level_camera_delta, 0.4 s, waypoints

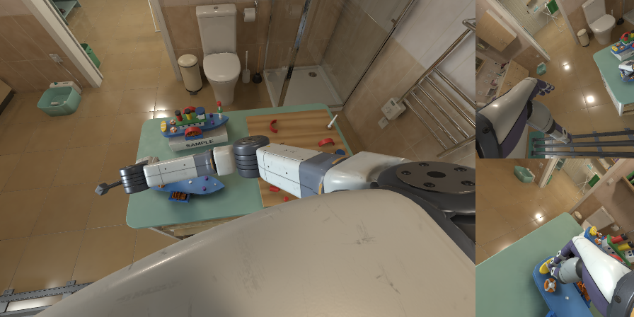R -333 645 291, -1 100 0, -40 0 92, 0, tips 11 42 123, 19 48 125, 6 44 68, -10 41 60, -21 41 55. L -578 175 1, 0 100 0, 39 0 -92, 96, tips 15 12 123, 21 -106 124, 4 -106 125, -13 -107 122, -28 -104 102. Base. Head -23 60. Camera 708, 0 87 50, 100 0 0

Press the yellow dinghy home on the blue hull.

R502505503500500499501t504507500i498498499m500500499r500500498l500500498 L497502503500500500500 B500500500 E501500
